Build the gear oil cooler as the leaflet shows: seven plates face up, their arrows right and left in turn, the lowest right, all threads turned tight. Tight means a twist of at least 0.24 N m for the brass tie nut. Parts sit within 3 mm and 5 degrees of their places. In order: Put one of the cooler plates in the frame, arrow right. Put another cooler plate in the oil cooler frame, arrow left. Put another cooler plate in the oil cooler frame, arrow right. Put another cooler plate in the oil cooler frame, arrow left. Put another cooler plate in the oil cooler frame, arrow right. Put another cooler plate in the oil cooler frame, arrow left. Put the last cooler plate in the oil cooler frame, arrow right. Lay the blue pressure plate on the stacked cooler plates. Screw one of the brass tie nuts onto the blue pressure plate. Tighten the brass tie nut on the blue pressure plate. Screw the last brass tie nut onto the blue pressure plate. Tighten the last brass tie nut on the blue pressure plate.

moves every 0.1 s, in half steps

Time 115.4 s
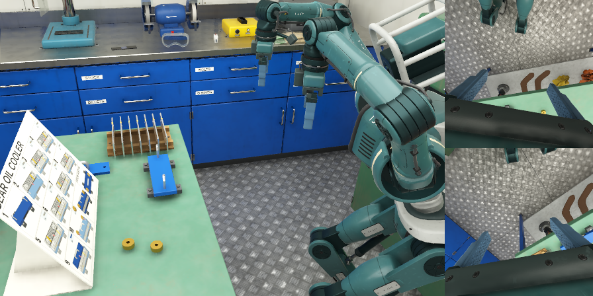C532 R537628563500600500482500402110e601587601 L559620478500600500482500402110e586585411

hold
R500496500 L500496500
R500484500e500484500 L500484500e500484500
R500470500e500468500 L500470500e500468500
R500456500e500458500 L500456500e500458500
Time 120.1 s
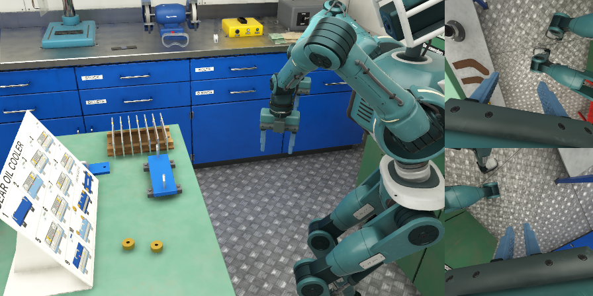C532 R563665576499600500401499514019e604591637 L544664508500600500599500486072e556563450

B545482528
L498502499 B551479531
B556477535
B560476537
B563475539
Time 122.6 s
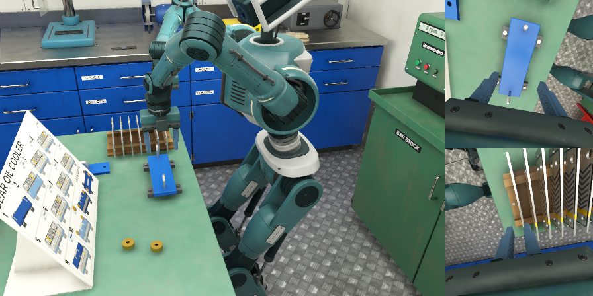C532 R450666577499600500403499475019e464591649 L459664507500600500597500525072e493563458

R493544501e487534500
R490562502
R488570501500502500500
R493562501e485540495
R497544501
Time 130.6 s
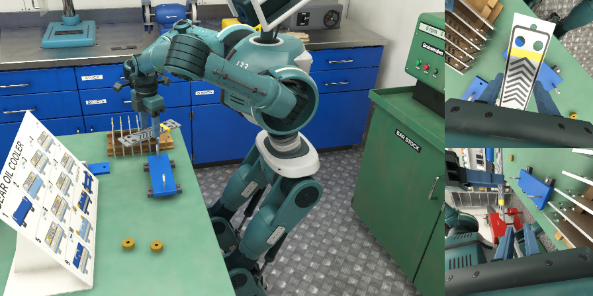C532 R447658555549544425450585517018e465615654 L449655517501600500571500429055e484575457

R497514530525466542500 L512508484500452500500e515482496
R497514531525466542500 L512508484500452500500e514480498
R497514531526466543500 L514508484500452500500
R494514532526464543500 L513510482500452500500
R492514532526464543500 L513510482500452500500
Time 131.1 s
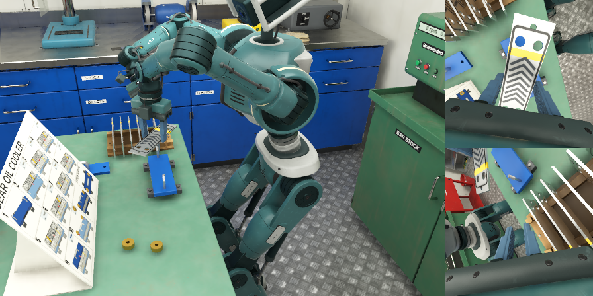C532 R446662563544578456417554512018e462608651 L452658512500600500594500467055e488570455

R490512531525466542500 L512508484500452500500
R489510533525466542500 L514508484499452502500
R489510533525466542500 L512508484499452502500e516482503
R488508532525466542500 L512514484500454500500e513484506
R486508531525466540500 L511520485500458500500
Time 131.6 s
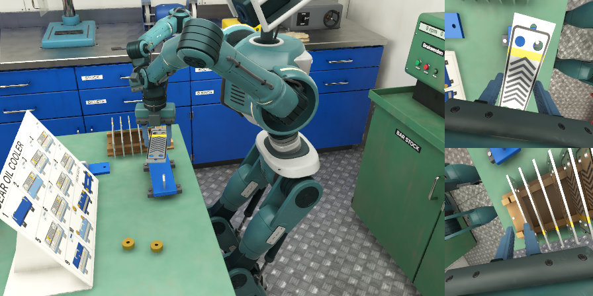C532 R443664572518597486402517490018e461603649 L456661508500600500599500511055e491567455

R487518527524470538500 L510528487500466500500
R491536520519476531500 L506536492500480500500
R494542513511484518500e494500493 L503538497500490500500e482522496
R497538505505492509500 L500530500e482526492
R499526502 L500518500e490518493
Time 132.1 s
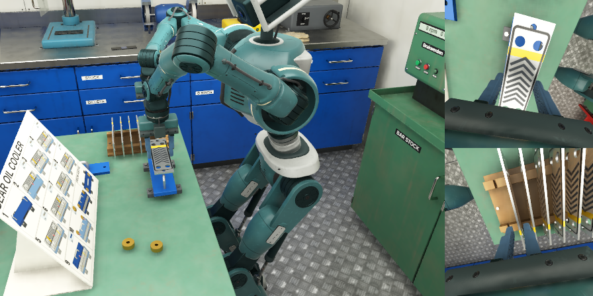C532 R441673576500600500403500475018e459602647 L457670507499600500597500525055e488570455

R500512500
hold
hold
hold
R502522501 L500506500
R502542501 L498512499
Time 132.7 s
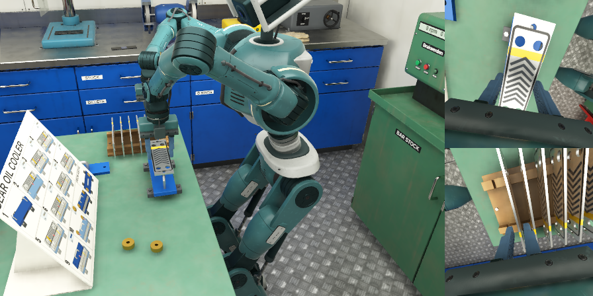C532 R441675576500600500403500476018e459603647 L457670507499600500597501525055e488571455

R500548500 L498522499
R498540499 L500532500e482526496
R500524500 L502544501e476546485
L502550501e476558480
L500544500
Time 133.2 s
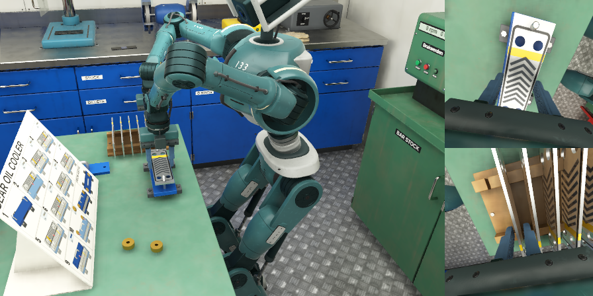C532 R441684576500600500403500476018e457607646 L457680506499600500597501525055e483580453

L502532501
L502516501
hold
hold
R502500501501500498482 L502502501501500498517
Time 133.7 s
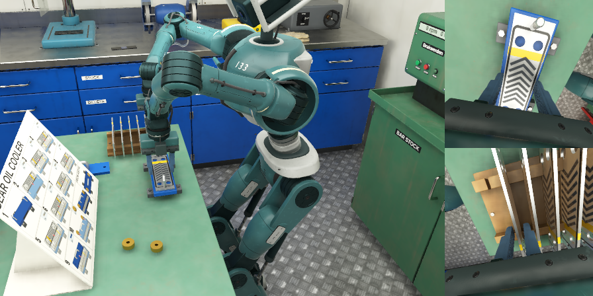C532 R441683576500600500403500476018e457607646 L457684507499600500597501525055e481583453

hold
R500500500
hold
hold
hold
R500490500 L498494499
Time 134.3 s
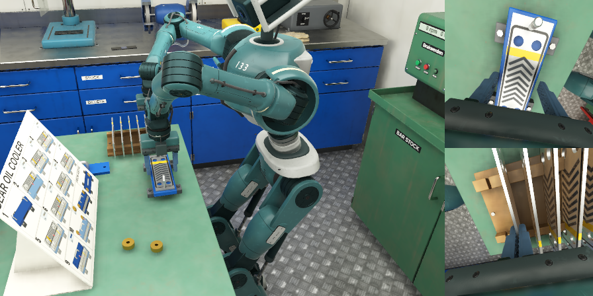C532 R441683576500600500403500475003e457607646 L457684507500600500597500525072e481583453

R500468500 L496482498
R500442500 L497464501500498500500
R501418498500502500500e511466505 L498448504499492502500
R502418490502512490500 L495440511500482500500
R505434480505526474500 L490436517500470500500
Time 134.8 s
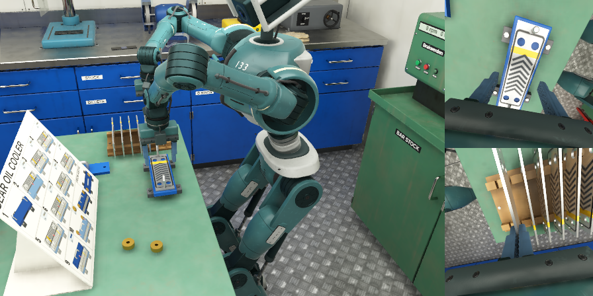C532 R441668575503600500402503479003e459601646 L456674508499600500595500531072e485577452

R509456471505536460500 L486438520500462500500
R511470467502540457500 L485438522500458500500
R511480466500542458500 L485438524500456500500
R510484465497542459500 L485438524500456500500
R510484465492542459500 L486440525500458500500e514466526
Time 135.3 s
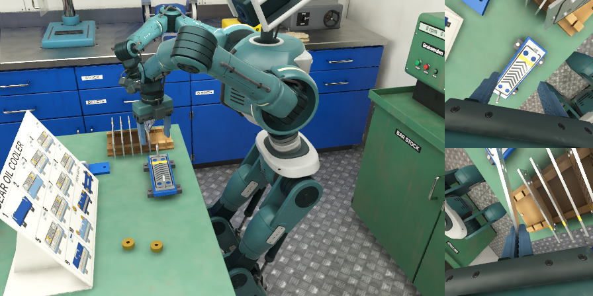C532 R444659567539592494409540515003e452600638 L453657514499600500576500565072e488569456

R510486465488542459500 L486442525500458500500e513468530
R510486463485542460500 L486446525500456500500e511472529
R509486462483542461500 L486452525500456500500e509476528
R509488462480542462500 L485458524500458500500e508480530
R509490462477542465500 L485464524500458500500e505482531
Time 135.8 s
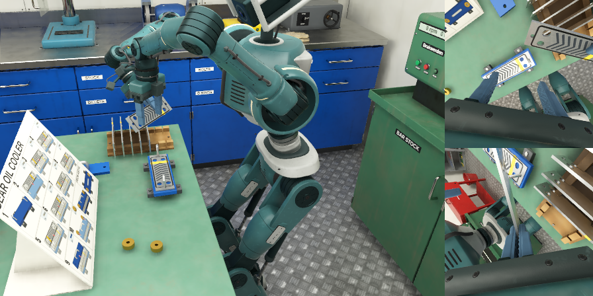C532 R446656556561569462441572536003e453606640 L449643520500600500545500589072e491562464

R510490460474542466500 L486470525500458500500e505484531
R510490460473542468500 L487478523500458500500e503488532
R508494459470542471500 L487490523500458500500e500492533
R506494459466542473500 L485498522500456500500e497494534
R506494459464542477500 L487508523500460500500e494498532
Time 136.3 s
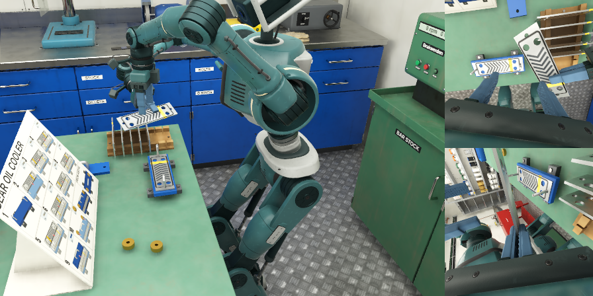C532 R449654545555537425479593530003e459616648 L445638527500600500506500600072e492559473

R506496459464542479500 L488518521500464500500e492502532
R505498460466538482500 L492526518500468500500
R504498467470532488500 L493526515500474500500
R503498475475526493500 L493522510500480500500
R502500481481518493500 L495516506502486501500
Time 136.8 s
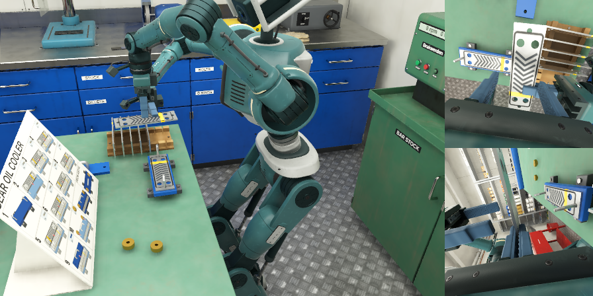C532 R450653536530505405498600505003e465626652 L443644531500600499478501598072e489560480

R501500487488510497500 L497508505502492501500
L499504502
hold
R500500500500500500500
hold
L502508501500500500494
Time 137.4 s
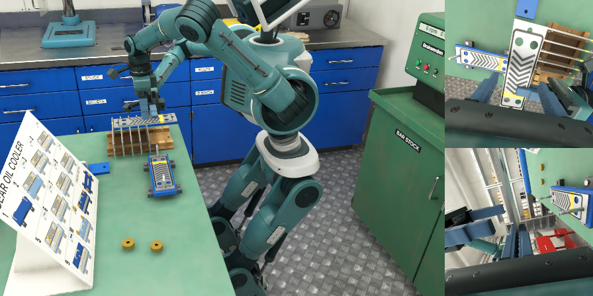C532 R450653534525500403500600500003e465629652 L443645532500600500475500597072e489560481

L504524502499498497500
L504532500
L502532501
L502522501
hold
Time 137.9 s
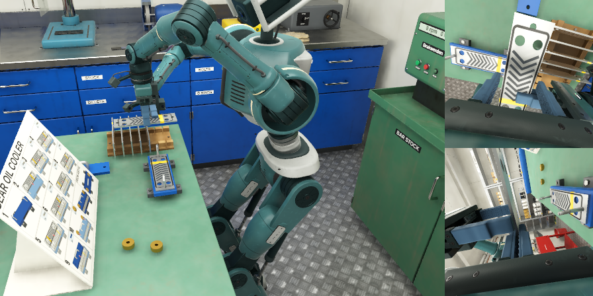C532 R450653534525500403500600500003e465629652 L443652532501600500474501597066e487563482

hold
hold
L500500500500500500484
hold
hold
hold
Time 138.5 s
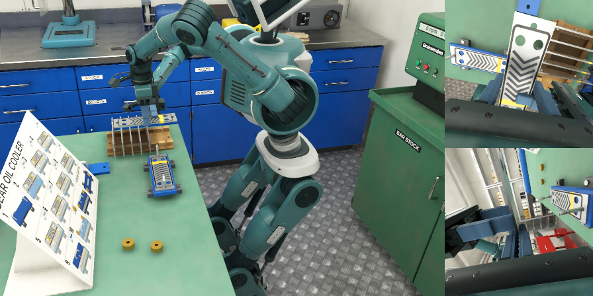C532 R450653534525500403500600500003e465629652 L443652532501600500474501597056e487563482

L500500500
hold
L500500500500500500493
L500500500500500500504
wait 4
R500500500500500500515
hold
hold
hold
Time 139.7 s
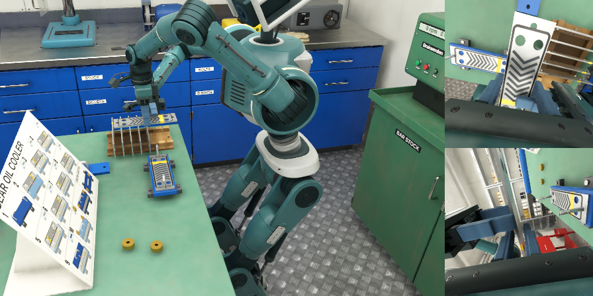C532 R450653534525500403500600500018e465629652 L443652532501600500474501597055e486563482

hold
hold
R497500512 L502500492
R492500532 L506500478
R488502550505494509500 L511500461500506500500
R487506562510484520500 L518502447500518500500
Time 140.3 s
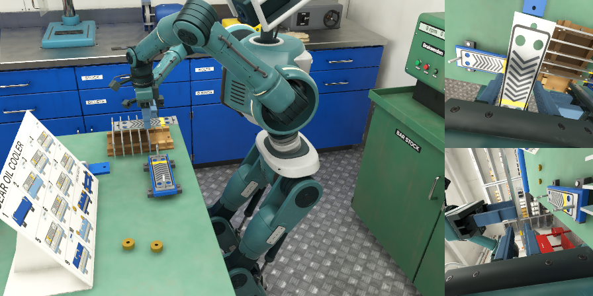C532 R448653542528503404496600502018e468627655 L445652526501600500477501597055e488562478

R487510558519474531500 L517504448500532500500
R491514542524468538500e488466497 L515508463500542500500
R493514530525466542500 L515510478500548500500
R495516526525464542500 L513510482500548500500
R493516525526464543500 L512508484500548500500
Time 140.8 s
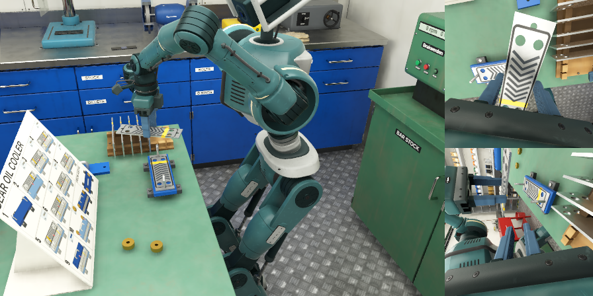C532 R446657553548536420458589516018e465619654 L449655518501600500518500598055e489563467

R490514526526466543500 L512508484500548500500e502508477
R489514528525466542500 L512510484500548500500e501506478
R490514531525464542500 L512510484500548500500
R488514530526464543500 L512510484500548500500
R485514528526466543500 L512508484500548500500
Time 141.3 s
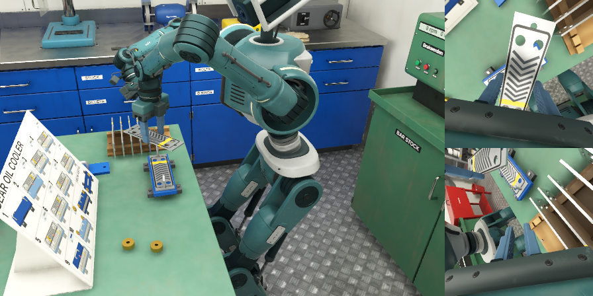C532 R442661561547572449422561514018e460613650 L452657513500600499559501581055e489566460

R484512530525466542500 L512508484500548500500
R484512530525466542500 L512510484500548500500
R484510530526464543500 L512510484500548500500
R482510529526464543500e493472490 L513508482500548500500
R479510530525466542500e494474489 L512512484500546500500
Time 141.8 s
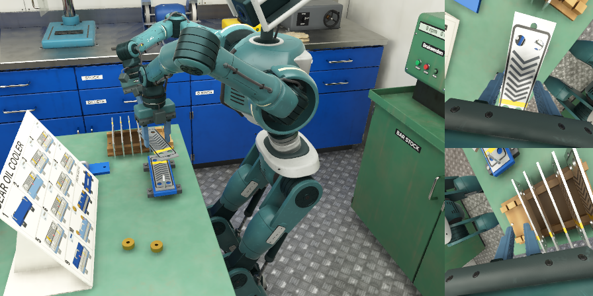C532 R438664569525595481403524495018e457607646 L455660508500600500588501547055e490570453

R479508530525466542500 L511518485500544500500
R482518525523470537500 L508528488500536500500
R486536520518476528500 L506538492500522500500
R490542513511484518500 L504538495500510500500e489512506
R495538506505494509500 L503530499500504500500
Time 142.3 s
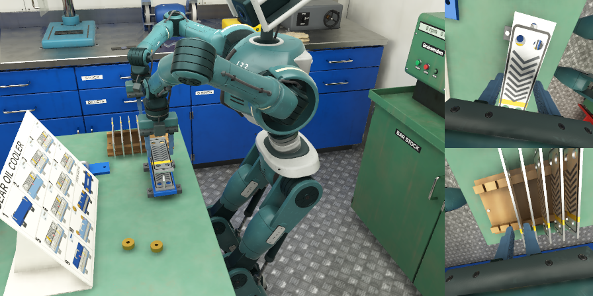C532 R434671574501600500403501476018e456605645 L457668506500600500597501525055e488574450

R499526502501498503500 L500516500
L500508500
hold
hold
R500500500
R500512500 L500502500
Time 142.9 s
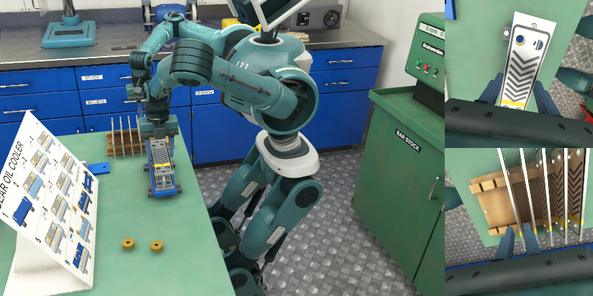C532 R434673574500600500403500475018e456606645 L457670506499600500597501525055e487575450

R500534500 L498508499
R500546500 L498516499
R498544499 L500524500
R500532500 L500534500
R502516501 L500544500
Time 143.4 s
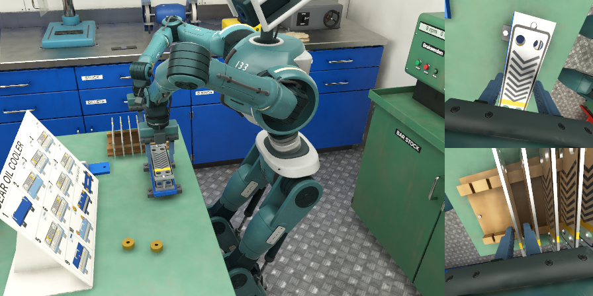C532 R434683574501600500403501475018e455610644 L457675506499600500597501525055e485578451

L500544500
L500536500
L500522500e491518500
Le496514494
hold
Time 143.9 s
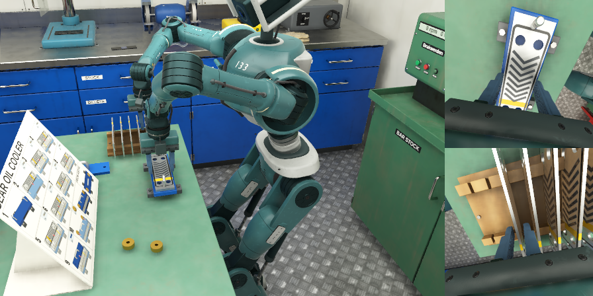C532 R434684574500600500403500475018e455610644 L457683506499600500597501525055e482583452

hold
hold
R500500500500502500482 L502500501500500500517
hold
L500500500
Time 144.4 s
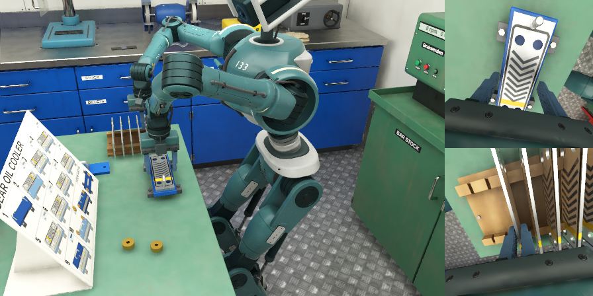C532 R434683574500600500403500476005e455610644 L457683506499600499597501525072e482583452

hold
hold
hold
R500488500 L500494500
R500468500 L500480500
R501442498e505470503 L499464502500504500500
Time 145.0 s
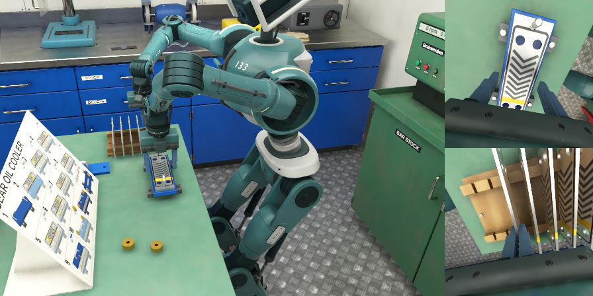C532 R434679574500600500403500476003e455609644 L457680506499600499597501525072e482582451

R501420498 L497450505500508500500
R503416493502510490500 L493442510500518500500
R511434481505526474500 L490436517500530500500
R515456472505538460500 L487438523498538499500e506478507
R517472468502540457500 L485440524498540499500e504480511
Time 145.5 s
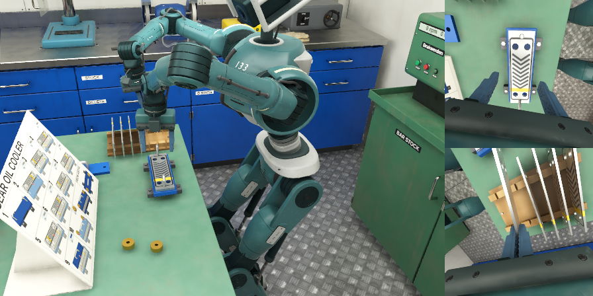C532 R436662570521598500402521497003e453602640 L454664510499600499600501500072e486577451

R517480468500542458500 L486440525500542500500
R518484466497542459500 L486440525500544500500
R518484466492542459500 L485440524500544500500
R518484466488542459500 L486444526500542500500
R516486465485542460500 L486448526500542500500
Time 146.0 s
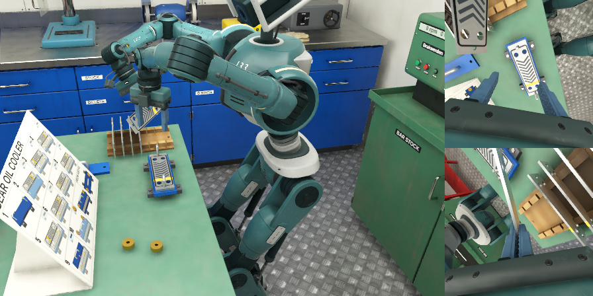C532 R441657560553583480423556529003e450605636 L451648517499600500592501461072e486574453

R516488465483540461500 L486454525500542500500
R515488463480542462500 L486460525501544498500
R515488463477542463500 L486466525499544497500
R515490463474542466500 L486472525500542500500e491498524
R516492461470542469500 L486480525500542500500
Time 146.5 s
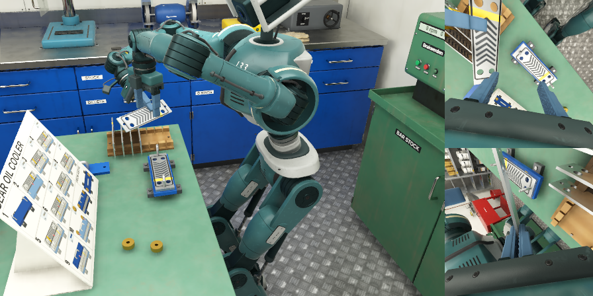C532 R445655550561554443460584537003e453613642 L447639523500600500569500428072e484575458

R514492460469542472500e531528538 L486488525500542500500
R512494459466542473500 L486500525500542500500
R512496459465542475500 L487510523500540500500
R514496460464540479500 L488520521500536500500
R512496464465538484500 L492524518500532500500
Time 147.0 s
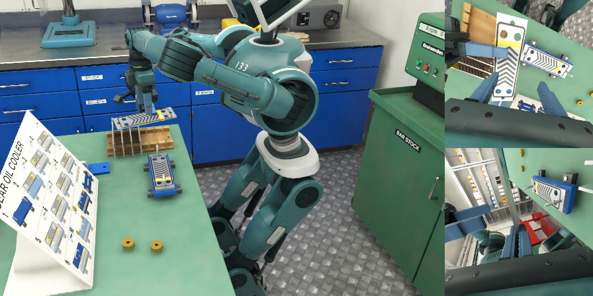C532 R449653540542519411492598517003e462623650 L444641530500600500539500408072e479579463

R508498468468534488500 L491524514500526500500
R507498475476526491500 L495522511500520500500
R506500483483518494500 L496516509500514500500
R502500490488510497500 L497510505500508500500
R502500496494504499500
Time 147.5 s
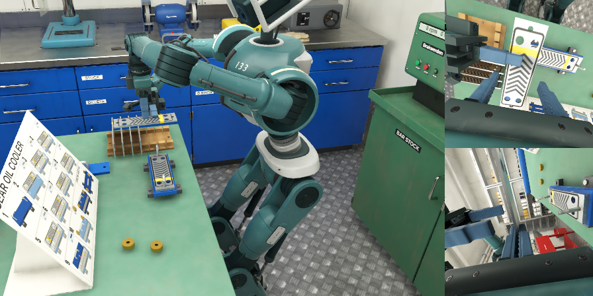C532 R450653535525500403500600500003e466631653 L443645532501600500525500403072e477582466

hold
hold
hold
L500516500500500500494
L501532498
L501536498e495508502
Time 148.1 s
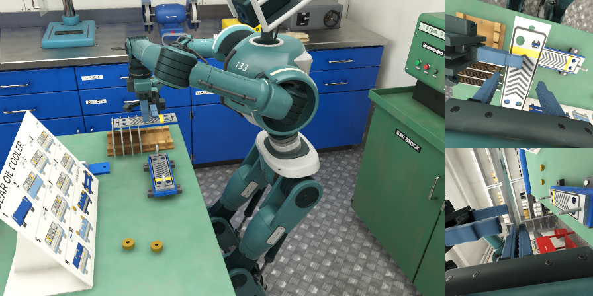C532 R450653535525500403500600500003e466631653 L443648532501600500525500403066e476584466

L501528498
L502516501
hold
hold
hold
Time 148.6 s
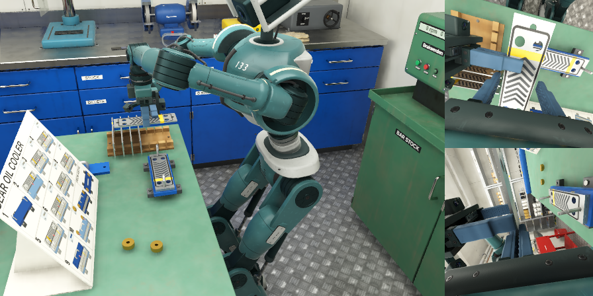C532 R450653535525500403500600500003e466631653 L443652532501600500525499403066e476585466

L500498500500498500484
hold
hold
hold
hold
L500500500500500500493
L500500500500500500504
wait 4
R500500500500500500515
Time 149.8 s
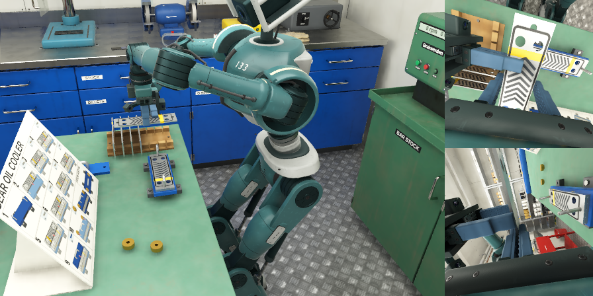C532 R450653535525500403500600500003e466631653 L443652532501600500526499403055e476585466

hold
hold
hold
R498500510 L502500492
R493500530 L506500478
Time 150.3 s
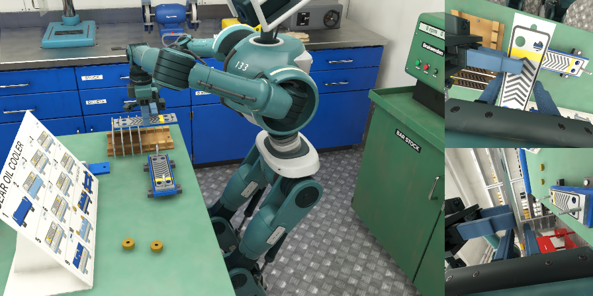C532 R450653535525500403500600500018e467631653 L443652531501600500526499403055e476585465

R486502549505494509500 L511500461500494500500
R480506561512484521500 L516502446500482500500
R481510555519474531500 L517506448500468500500
R486514540523468537500 L516508465500458500500
R487514527525466542500 L513508477500454500500
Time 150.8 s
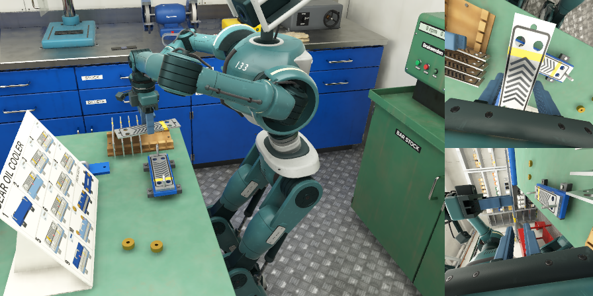C532 R446655549539518410479597510018e468625656 L447653520500600500546500411055e480583455

R486516525526466543500 L513510482500454500500
R485516524526464543500e469472477 L512510484500452500500e511484490
R484514526525464542500e472470478 L512508484500452500500
R483514527525466542500 L512508484500452500500
R483516527526466543500 L512510484500452500500
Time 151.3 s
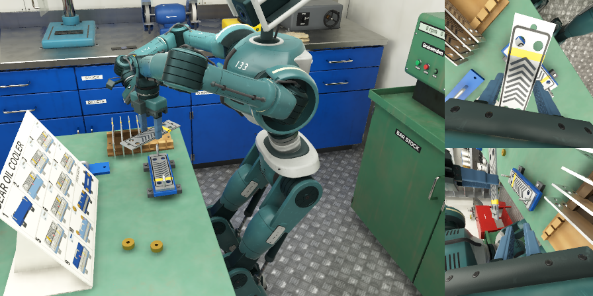C532 R441659556550555433439577518018e461618650 L450656515500600500580500440055e483580452

R480514528526464543500 L512508484500452500500
R478512528525466542500 L512508484500452500500
R477512527525466542500 L514508484500452500500
R476512528526466543500 L512510484500452500500e514484493
R476510528526466543500 L512510484500452500500
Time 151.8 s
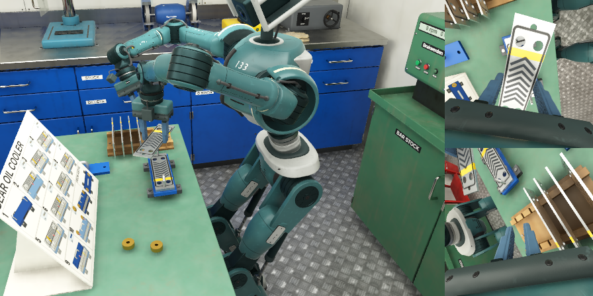C532 R435662563538586465410543507018e456612645 L453659511500600500598500481055e486578449

R474510528526466543500 L512508484499452502500
R474510528525464542500 L512512484499454502500
R472508527525466540500e492476488 L511518485502458501500
R476518524523470537500 L510528487502466501500
R481534518517476530500 L506536492500478500500
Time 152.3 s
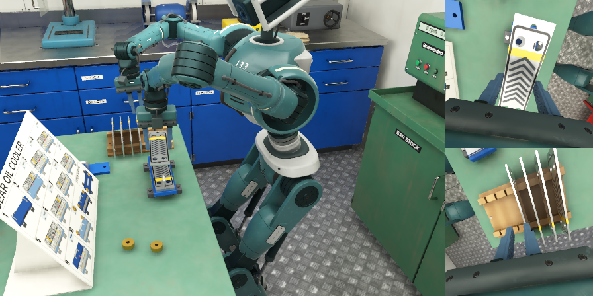C532 R428665570509599494402508483018e454607642 L456663507499600500598501521055e488576447

R488544512511484518500 L503538497500490500500
R493538506505494509500 L500530500
R499526502503498503500 L500518500500500500500
R500512500 L500506500
hold
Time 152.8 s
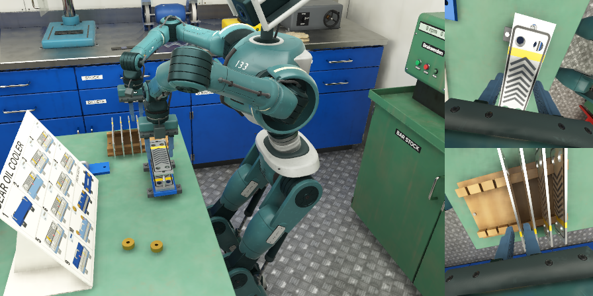C532 R427674572500600501403500475018e453609641 L457670506499600500597501525055e486578448

hold
hold
R502520501 L500506500
R502542501498502499500 L500512500
R500548500 L500520500
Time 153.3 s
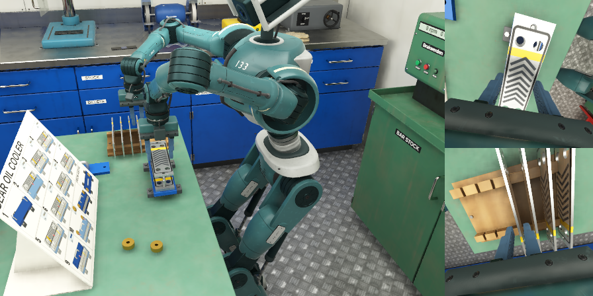C532 R427679572500600500403500476018e453611641 L456672506499600500597501525055e486579448

R498540499 L500526500
R500524500 L500536500
L500542500
L500538500
L502528501e491510509
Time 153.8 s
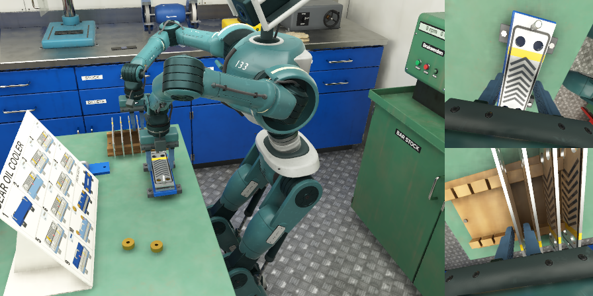C532 R427684572500600500403500476018e453613641 L456681506499600500597501525055e482584450

L502514501e497502507
Re499494497
hold
hold
R500502500500500500482 L500500500501500498517
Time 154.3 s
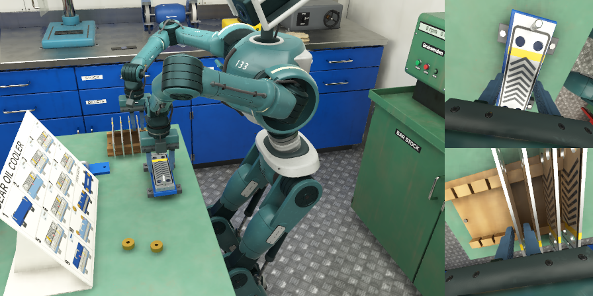C532 R427684572500600500403500476018e453613641 L457682506499600500597501525055e482584451

hold
L500500500500500500500
L500500500
hold
hold
R500496500 L500498500
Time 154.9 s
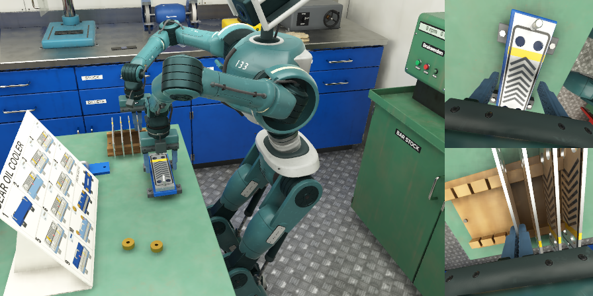C532 R427684572500600500403500476003e453613641 L457682506499600500597501525072e482584451

R500478500 L500486500
R500454500 L500472500
R500428500501500498500 L498458504500494500500
R503414497501504494500 L495446506500488500500
R510424487504518482500 L491438514500476500500
